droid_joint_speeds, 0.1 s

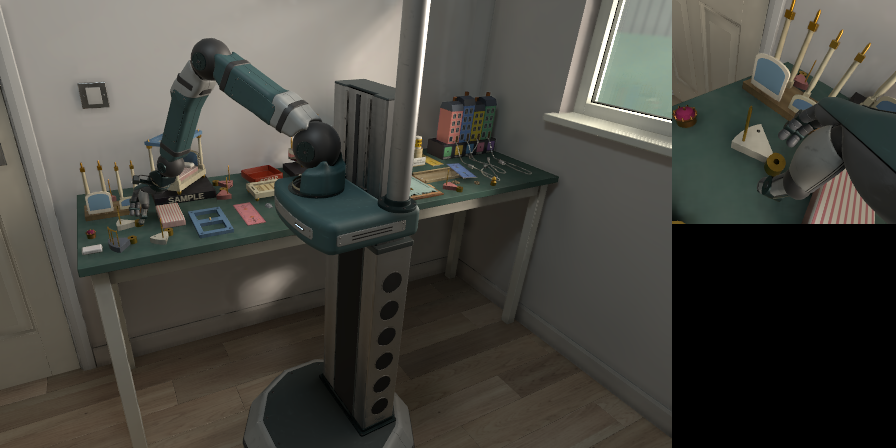R joints 56 54 101 -16 32, 434 -497 833, 35 5 -93, 16 -99 0, 56, tips 15 11 124, 21 82 125, 4 82 125. Torso joints 672. Base. Camera 548 944 1479, -45 -77 -45, -87 49 3

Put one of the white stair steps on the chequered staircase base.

[0.00, 0.06, -0.01, -0.05, 0.00, 0.42, 0.000, 0.000, 0.000, 0.000, 0.000, 0.000, 0.000, 0.000, 0.000, 0.000, 0.000, 0.000, 0.00]
